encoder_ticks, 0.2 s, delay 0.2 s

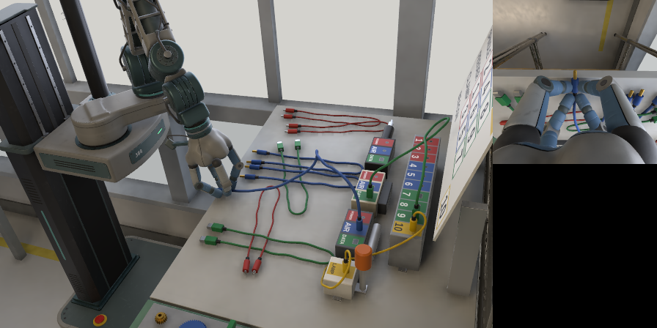R joints -48 92 16 125 -10 30 -84, 462 -86 884, 22 0 -98, 68 72 15, 14, tips 0 -18 157, 19 0 157, 0 14 156, -14 0 155. Torso joints 583. Base. Camera 953 -899 1634, -37 72 -59, 92 38 -12
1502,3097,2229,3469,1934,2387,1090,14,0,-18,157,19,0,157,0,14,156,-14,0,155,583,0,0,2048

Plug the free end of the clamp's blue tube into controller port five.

1501,3107,2219,3488,1948,2395,1077,0,0,-9,153,5,0,150,0,5,151,-5,0,151,583,0,0,2048
